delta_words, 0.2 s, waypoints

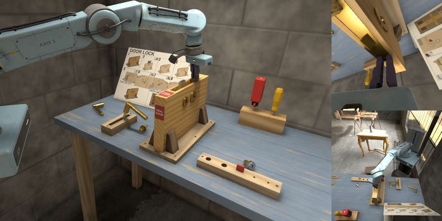R 127 245 874, 14 99 8, -62 3 78, 7. Base. Camera 486, 2 42 91, 100 -5 0

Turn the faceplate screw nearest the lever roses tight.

R right 4 down 1 away 1 tipaway 4 cw 26 tipleft 2 close 7 B500500500
